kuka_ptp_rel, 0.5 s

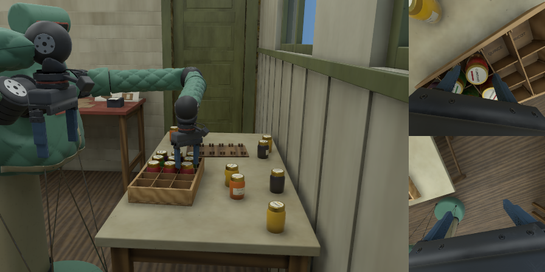R joints 44 106 -30 120 -73 97 -159, 484 -625 314, 0 0 -100, 0 -100 0, 110. L joints 93 22 -96 109 -90 83 42, 662 -85 91, 0 -1 -100, -70 -72 1, 70. Torso joints 606. Base. Camera 893 -1303 526, -13 96 -26, 99 14 0

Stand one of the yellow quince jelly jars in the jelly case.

R: PTP_REL {A1 -0.06, A2 -0.10, A3 0.08, A4 -0.05, A5 -0.05, A6 0.08, A7 0.03}
L: PTP_REL {A1 0.93, A2 -0.16, A3 1.55, A4 -7.17, A5 2.07, A6 1.80, A7 -7.08}
